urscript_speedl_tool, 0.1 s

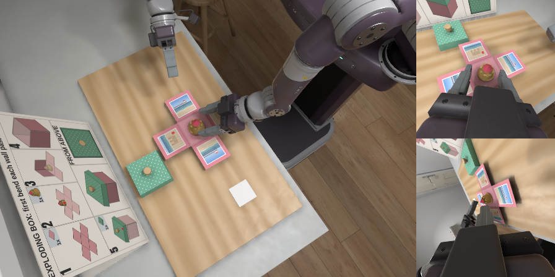R -100 706 458, 16 57 -80, -11 82 56, 0. L -10 759 326, -80 60 0, 3 4 100, 60. Base. Camera 1622, 0 94 34, 100 0 0

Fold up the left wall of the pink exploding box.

speedl(in_tool([-0.003, -0.001, -0.002, 0.00, 0.00, 0.00]), a=5) # right
rq_move(255) # right
speedl(in_tool([-0.051, -0.092, -0.069, -0.09, 0.18, 1.21]), a=5) # left
rq_move(105) # left
set_base([0.000, 0.000, 0.00])
